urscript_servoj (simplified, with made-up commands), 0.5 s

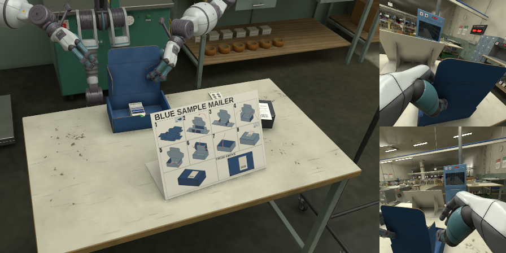R joints 45 69 -51 129 22 -31 89, 603 -160 250, 25 63 -74, 96 -4 29, 24, tips 22 36 153, 30 84 155, 6 77 155. L joints 43 52 -49 118 44 -37 72, 618 73 164, 1 -72 -69, -100 0 -2, 4, tips 22 -48 151, 29 -73 154, 6 -72 153. Torso joints 532. Base. Camera 1964 -326 1019, -71 32 -62, 35 93 8
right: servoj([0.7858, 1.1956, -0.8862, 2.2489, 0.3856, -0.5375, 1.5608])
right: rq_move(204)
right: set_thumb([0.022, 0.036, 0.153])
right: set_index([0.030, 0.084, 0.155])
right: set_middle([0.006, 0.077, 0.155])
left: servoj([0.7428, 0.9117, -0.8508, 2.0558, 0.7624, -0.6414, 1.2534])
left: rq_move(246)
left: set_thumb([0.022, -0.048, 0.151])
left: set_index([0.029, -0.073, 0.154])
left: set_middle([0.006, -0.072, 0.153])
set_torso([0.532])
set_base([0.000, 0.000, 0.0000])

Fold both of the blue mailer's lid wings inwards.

right: servoj([0.6161, 0.9657, -0.8147, 2.4392, -0.3881, -0.8549, 1.5799])
right: rq_move(229)
right: set_thumb([0.022, 0.044, 0.153])
right: set_index([0.029, 0.084, 0.155])
right: set_middle([0.006, 0.068, 0.155])
left: servoj([0.7422, 0.9110, -0.8515, 2.0546, 0.7610, -0.6420, 1.2532])
left: rq_move(255)
left: set_thumb([0.024, -0.063, 0.146])
left: set_index([0.029, -0.060, 0.149])
left: set_middle([0.006, -0.067, 0.150])
set_base([0.000, 0.000, 0.0002])
